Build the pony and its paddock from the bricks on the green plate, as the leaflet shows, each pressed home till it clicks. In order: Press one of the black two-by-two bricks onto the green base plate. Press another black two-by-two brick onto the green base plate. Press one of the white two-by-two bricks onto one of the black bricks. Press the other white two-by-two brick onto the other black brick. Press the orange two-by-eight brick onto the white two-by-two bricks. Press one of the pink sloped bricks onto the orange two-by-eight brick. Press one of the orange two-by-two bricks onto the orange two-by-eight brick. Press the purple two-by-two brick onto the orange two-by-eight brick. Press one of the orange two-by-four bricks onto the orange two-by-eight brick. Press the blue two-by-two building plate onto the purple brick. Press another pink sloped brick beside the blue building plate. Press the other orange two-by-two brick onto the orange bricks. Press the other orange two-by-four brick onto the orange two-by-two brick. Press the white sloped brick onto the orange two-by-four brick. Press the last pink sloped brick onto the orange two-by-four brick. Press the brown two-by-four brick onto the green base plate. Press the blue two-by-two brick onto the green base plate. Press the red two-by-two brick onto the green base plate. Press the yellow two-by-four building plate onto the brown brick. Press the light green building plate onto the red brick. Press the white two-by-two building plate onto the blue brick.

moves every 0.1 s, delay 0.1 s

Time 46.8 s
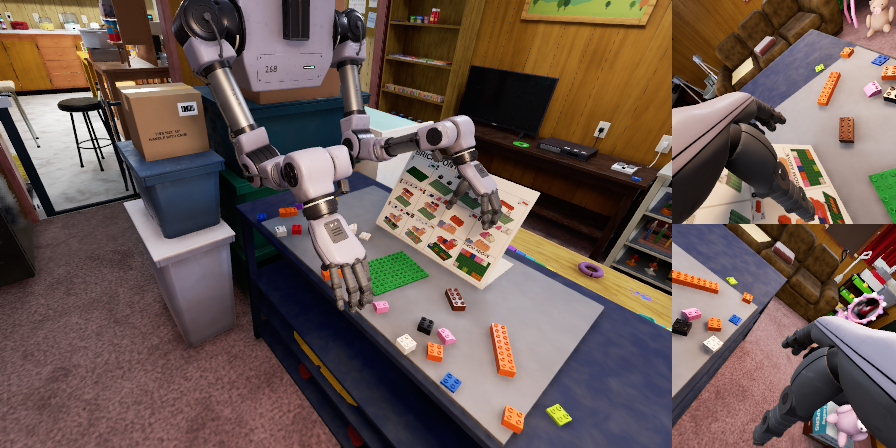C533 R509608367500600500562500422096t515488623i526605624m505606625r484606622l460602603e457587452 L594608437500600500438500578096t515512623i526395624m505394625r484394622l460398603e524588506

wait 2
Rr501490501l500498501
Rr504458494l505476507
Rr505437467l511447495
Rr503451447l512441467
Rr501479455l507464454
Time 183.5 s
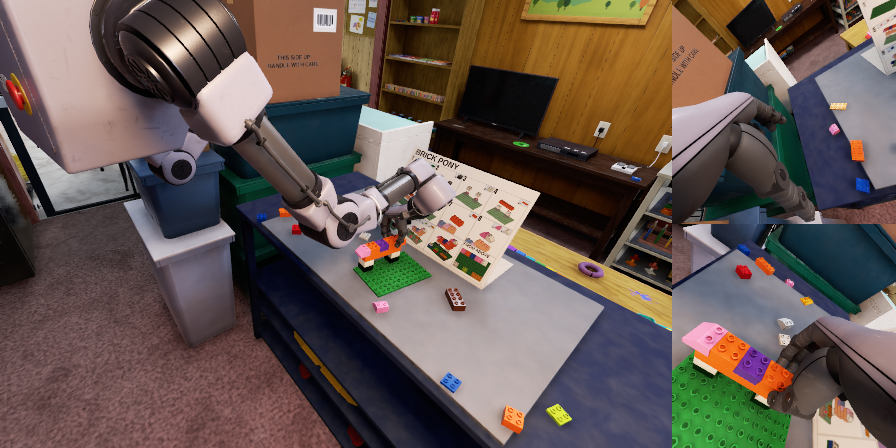C533 R549637447499600499452500588030t515523624i522568626m505569625r488543556l472540550e501581380 L436573513500600500434500425096t515512623i526395624m505394625r484394622l460398603e398588453

R500487500501500499500t500490500i501510500m500511500r500499505l501498506
R500485501t500491500i501510500m500511500r500500506l501498506
R500490500i501507500r500499505l500499504
Rr500499505l500500503
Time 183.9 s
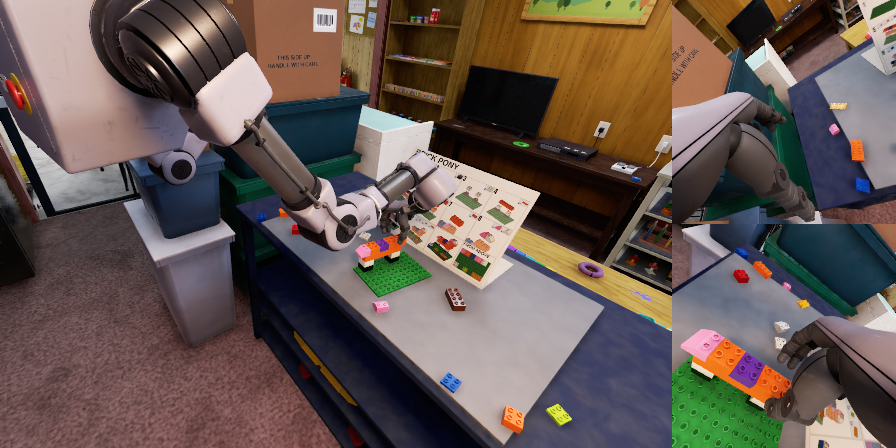C533 R549632447500600500452500588052t515513624i523579626m505580625r488541561l473538556e500581379 L436573513500600500434500425096t515512623i526395624m505394625r484394622l460398603e398588453

Rr500499503l500500502
hold
hold
Rt500497501i500504501m500495499
Rt500491501i501511501m500479489
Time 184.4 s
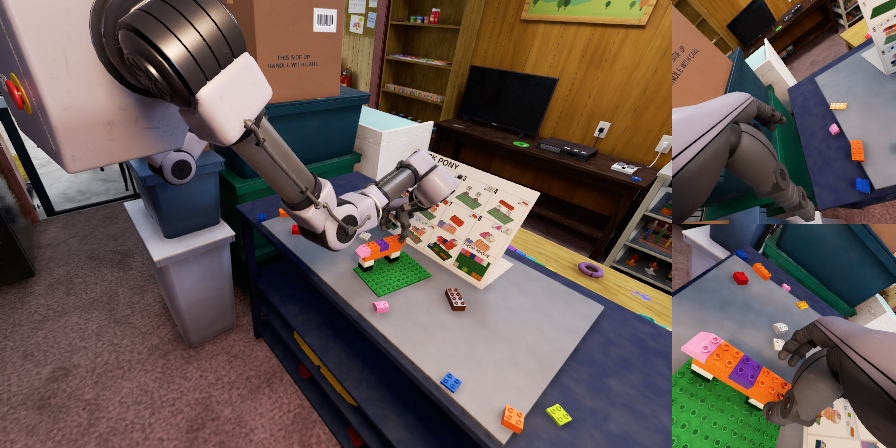C533 R549631447500600500452500588058t514510624i524583626m505583625r489540566l473538559e500581378 L436573513500600500434500425096t515512623i526395624m505394625r484394622l460398603e398588453

Rt500484500i501515500m500467472
Rt501482498i502515498m500469458
Rt501487498i501511498m500484465
Rm500494480
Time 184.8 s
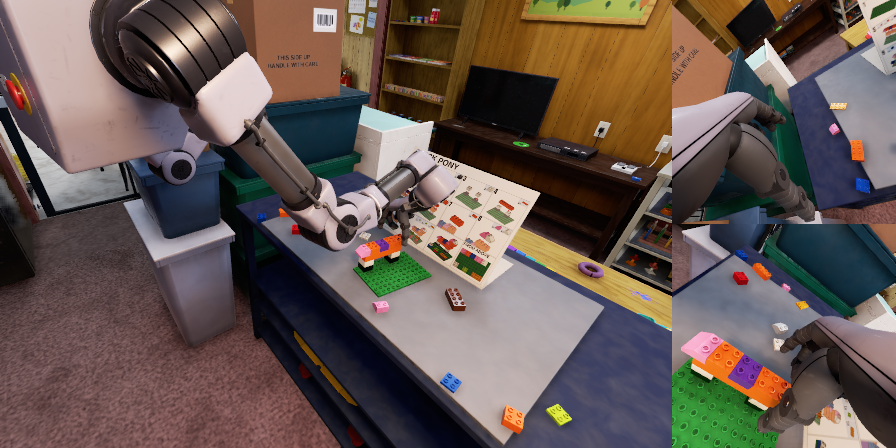C533 R549631447500600500452500588064t515495624i525599626m505549596r489540566l473538559e500581378 L436573513500600500434500425096t515512623i526395624m505394625r484394622l460398603e398588453

Rm500499492
hold
Rt500507502i500498501
R500496496t500510501i500495501
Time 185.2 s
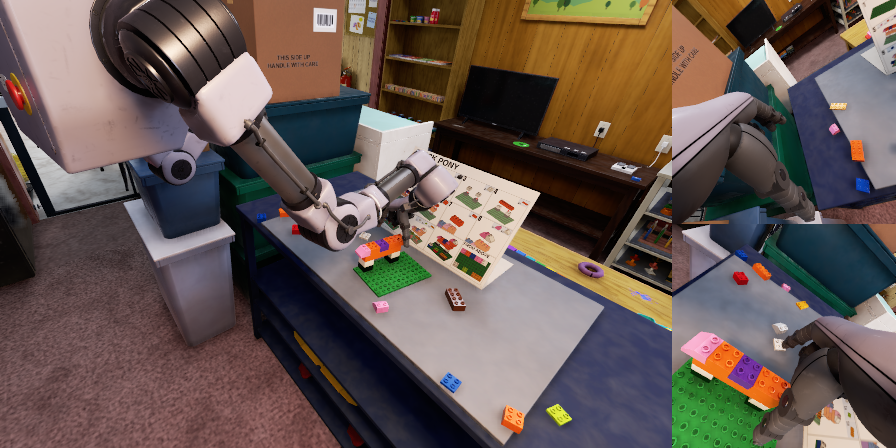C533 R549631447500600500452500588072t515488623i526605625m505544575r489540566l473538559e500581378 L436573513500600500434500425096t515512623i526395624m505394625r484394622l460398603e398588453

R501492491t500512501i499492501
R504495479500499499500t500511498i499491501
R506502467t500511493i499490500
R507508455500499500500t500511488i499490495
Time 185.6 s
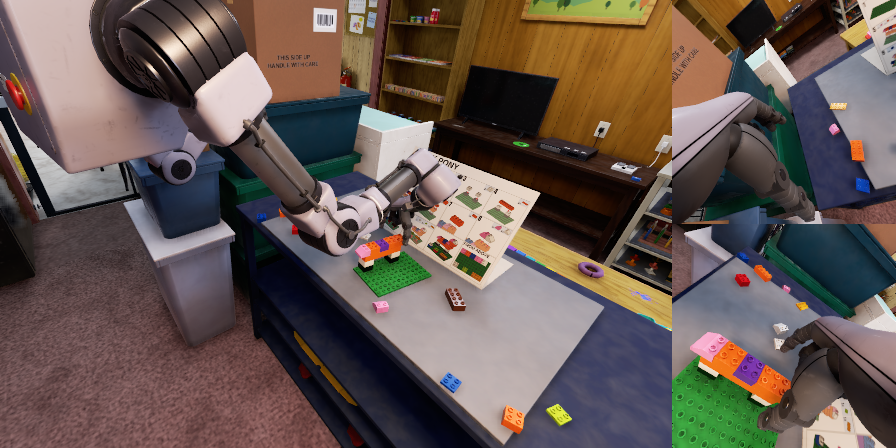C533 R550629443500600500452500588054t515502624i525596626m505544575r489540566l473538559e501582374 L436573513500600500434500425096t515512623i526395624m505394625r484394622l460398603e398588453

R508510449t500510486i499490491
R509510446500498500500t500503493i500491488
R509509447t500504496i500492489
R510510445500498501500i500496493
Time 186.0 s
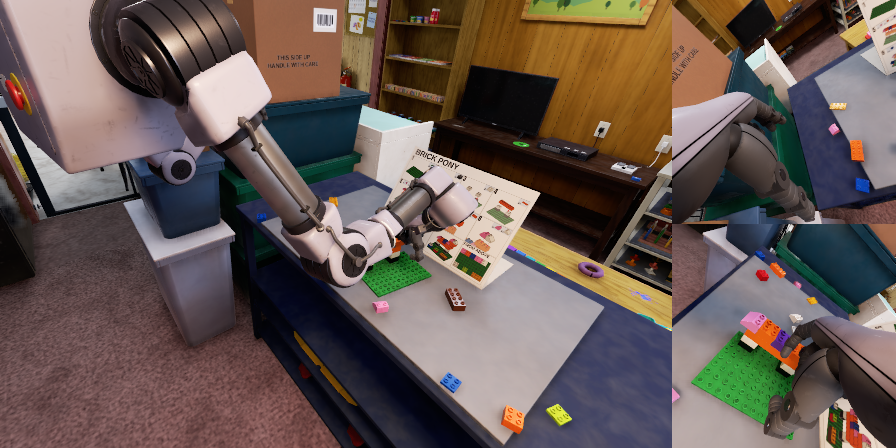C533 R554633423501600500450500587033t516514610i524582617m505544575r489540566l473538559e504584355 L436573513500600500434500425096t515512623i526395624m505394625r484394622l460398603e398588453

R509510446500498501500t500501499i500498498
R509510446500498500500t500506499i500495498m500500499
R509510446500498500500t500501499i500498499
R509510447
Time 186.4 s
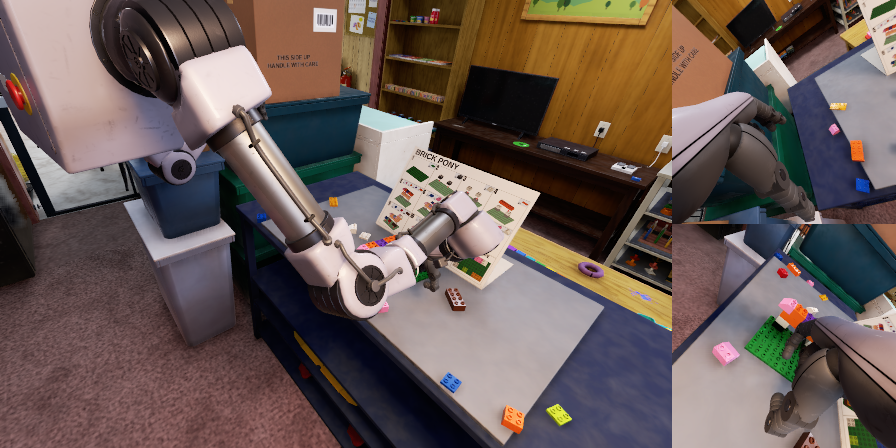C533 R558637400500600500448500585027t516517609i524576610m505544574r489540566l473538559e508580335 L436573513500600500434500425096t515512623i526395624m505394625r484394622l460398603e398588453

R509510446500499500500t500498500
R509510447500498500500
R509510446
R509510446500498500500
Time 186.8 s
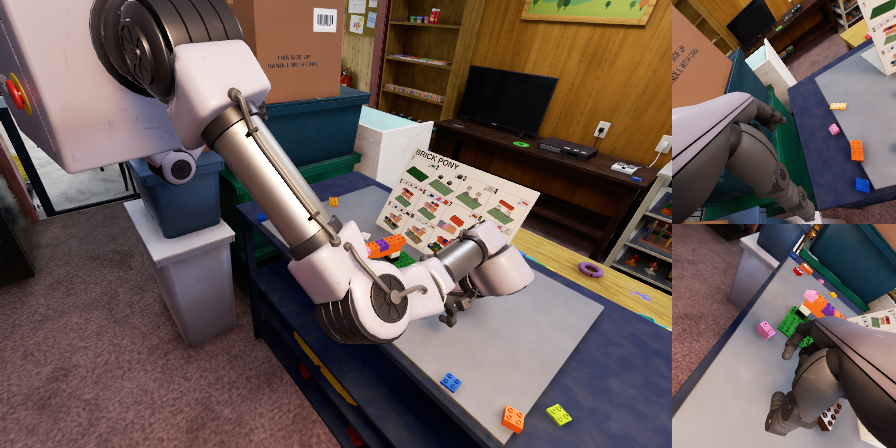C533 R562641377500600500446500584027t516518608i523575609m505544574r489540566l473538559e511572319 L436573513500600500434500425096t515512623i526395624m505394625r484394622l460398603e398588453

R508510447
R507509455500499500500
R506509464499499500500
R504511479499499500500
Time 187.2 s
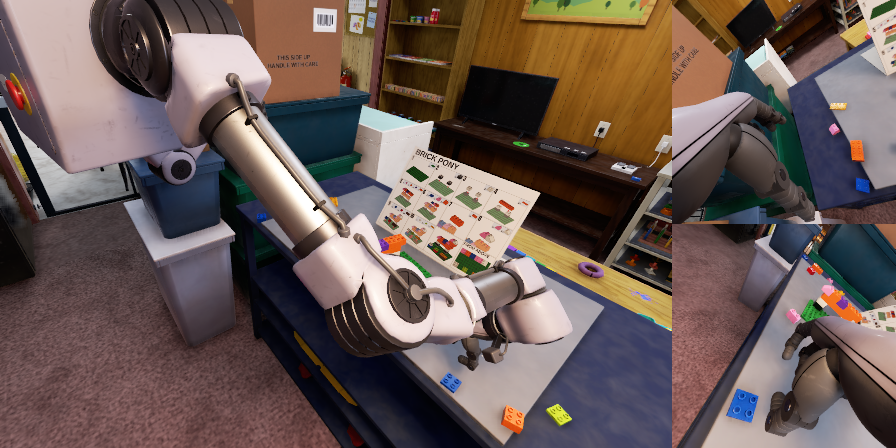C533 R566645356500600501444499583027t516517608i523575609m505544574r489540566l473538559e514565311 L436573513500600500434500425096t515512623i526395624m505394625r484394622l460398603e398588453

R502511491
R500507498
R500503499
hold
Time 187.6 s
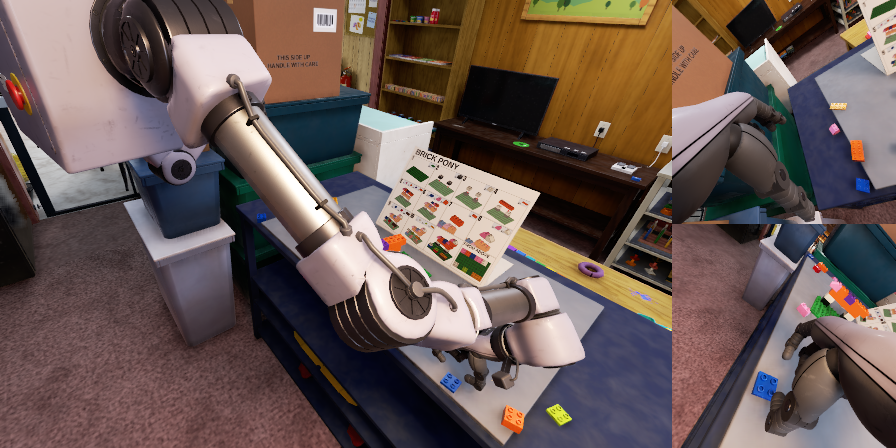C533 R567649350500600500444500583027t516517608i523575609m505544574r489540566l473538559e514566313 L436573513500600500434500425096t515512623i526395624m505394625r484394622l460398603e398588453

hold
R500507500t500503500i500499500
R501514499t500507500i500495500
R500518500t500506500
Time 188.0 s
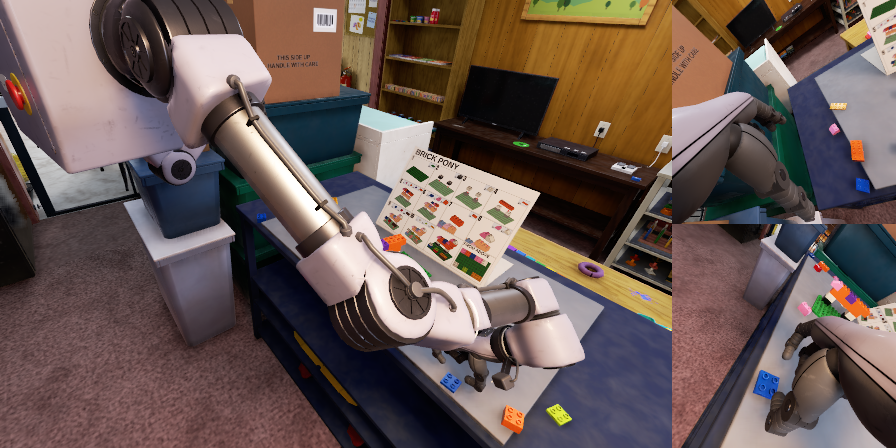C533 R568650349500600500444500583026t516518608i523575609m505544574r489540566l473538559e514566314 L436573513500600500434500425096t515512623i526395624m505394625r484394622l460398603e398588453

R500517500i500495500
R500512500i500495500
R500507500t500501500i500495500
Rt500501500i500495500
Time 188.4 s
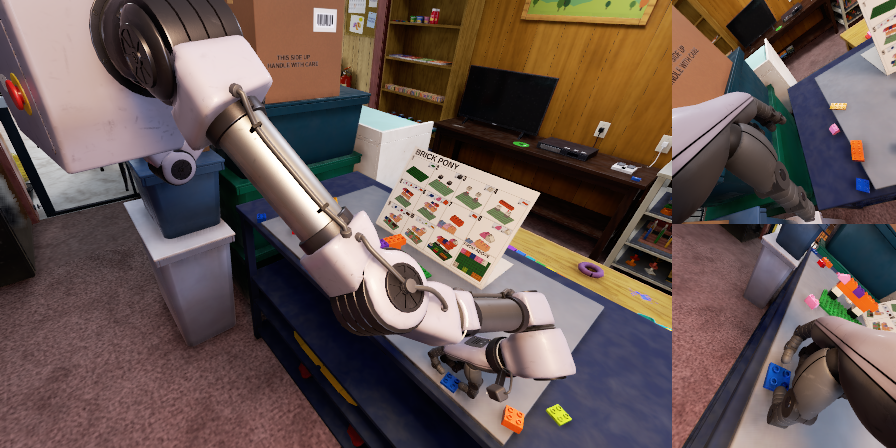C533 R567657349500600500444500583017t516524608i523568609m505544574r489540566l473538559e515570321 L436573513500600500434500425096t515512623i526395624m505394625r484394622l460398603e398588453

R500501500t500497500i500495500
Rt500499500i500500501
Rt500501499i500500499m500500499r500500499l500500499
Rt500503499i500499499m500500498r500500498
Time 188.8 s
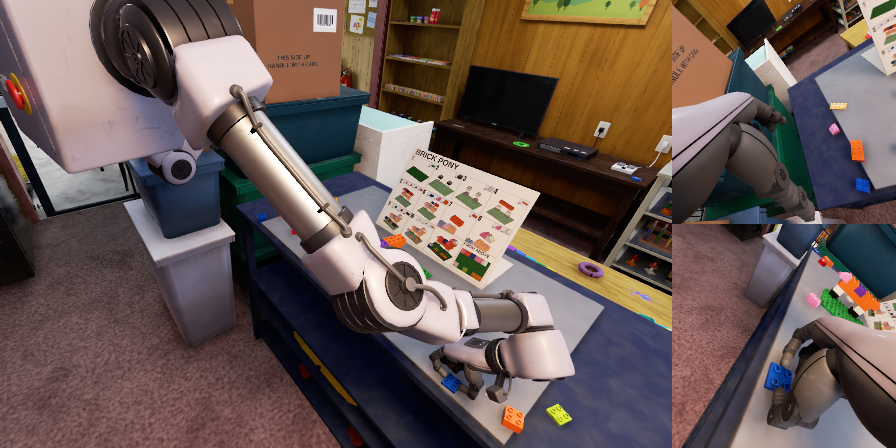C533 R568658349500600500444500583016t516523609i522564610m505544574r489540566l473538559e515570322 L436573513500600500434500425096t515512623i526395624m505394625r484394622l460398603e398588453

Rm500500498l500500498
Rm500500498r500500498
hold
hold
R500499500
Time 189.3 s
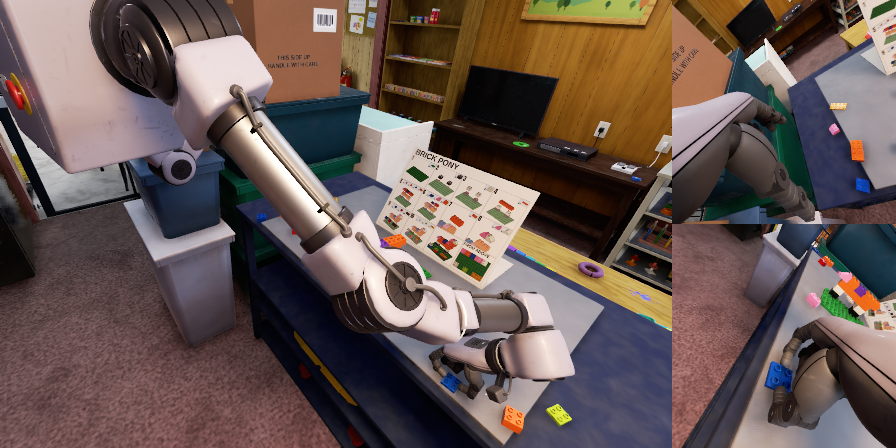C533 R568658349500600500444500583015t516524608i523565609m505544571r489540563l473538557e515570322 L436573513500600500434500425096t515512623i526395624m505394625r484394622l460398603e398588453

R500497501
R500494503
R499491507
R495489518500501500500
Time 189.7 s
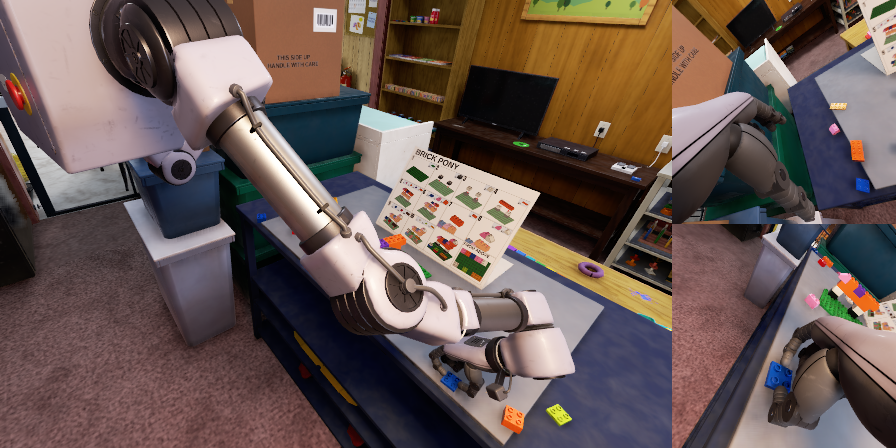C533 R568656350500600500444500583015t516525608i523565610m505544571r489540563l473538557e515570321 L436573513500600500434500425096t515512623i526395624m505394625r484394622l460398603e398588453

R491489530500502500500
R488488543500504500500
R488487549500504500500
R487487552501504501500
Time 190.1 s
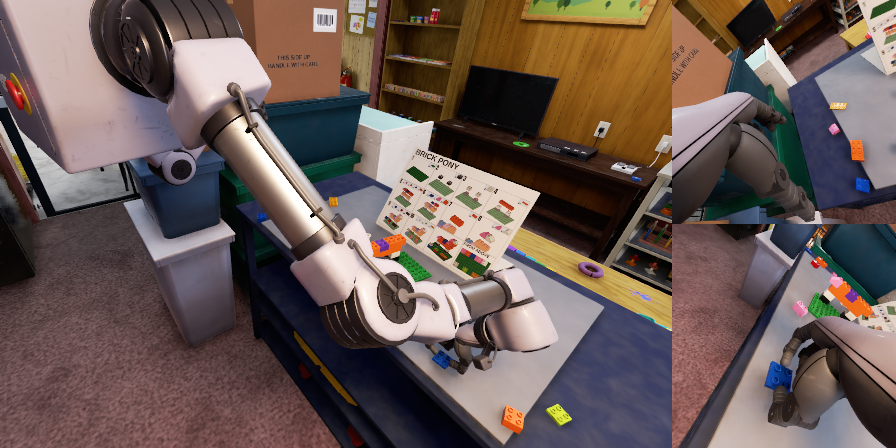C533 R564652362501600499446501584015t516525608i523565610m505544571r489540563l473538557e511571317 L436573513500600500434500425096t515512623i526395624m505394625r484394622l460398603e398588453

R487487552501504501500
R487487552500504500500
R486487553500504500500
R486487551501504500500
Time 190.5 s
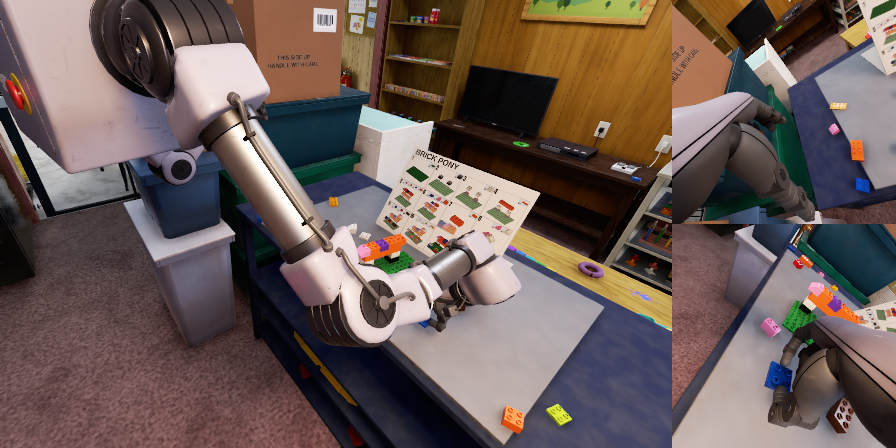C533 R558646384500600499451500587015t516525608i523565610m505544571r489540563l473538557e507577323 L436573513500600500434500425096t515512623i526395624m505394625r484394622l460398603e398588453

R487487552501504500500
R487487551500504500500
R486487553500504500500
R487487552500504500500
